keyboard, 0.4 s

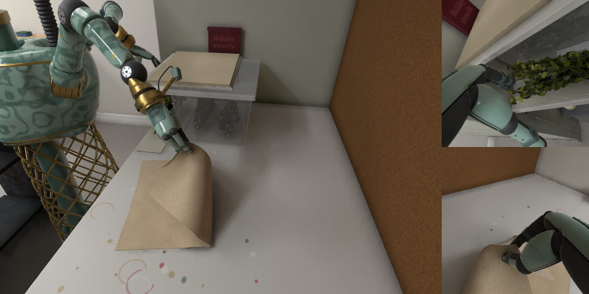R -70 334 481, 53 84 8, 14 0 -99, 0, tips 13 32 103, 14 45 104, 5 38 53. L -271 335 959, 0 100 0, -92 0 -39, 81, tips 13 10 103, 18 -89 104, 3 -89 105. Camera 482, 0 57 83, 100 -1 0

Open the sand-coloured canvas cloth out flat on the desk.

R> d73 f24 w7 i1 l6
